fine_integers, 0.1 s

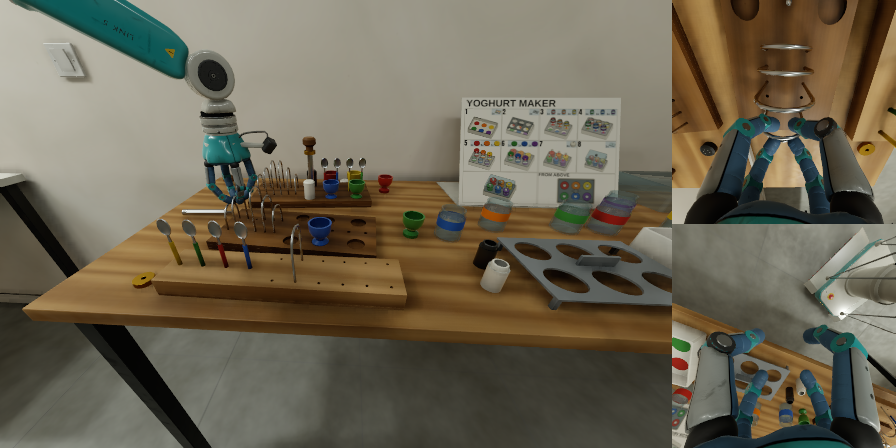R 388 -299 192, 1 1 -100, -2 100 1, 59, tips 0 -36 123, 36 0 123, 0 36 123, -36 0 123. L 487 412 89, 1 1 -100, -45 -89 -2, 17, tips 0 15 123, 15 0 123, 0 -15 123, -15 0 123. Base. Head 24 30. Camera 159 37 283, 79 35 -50, 41 -91 0
38823,-29949,19173,-263,31317,114,5903,0,-3627,12321,3617,0,12291,0,3617,12291,-3616,0,12291,48660,41244,8944,-30425,7181,-104,1726,0,1547,12315,1549,0,12291,0,-1519,12323,-1517,0,12297,0,0,0,4179,5249

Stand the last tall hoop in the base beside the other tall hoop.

38829,-29945,19168,-266,31316,113,5950,0,-3651,12325,3651,0,12296,0,3652,12297,-3651,0,12297,48663,41250,8949,-30424,7180,-105,1763,0,1545,12285,1598,0,12296,0,-1535,12320,-1534,0,12265,24,1,-1,4164,5246
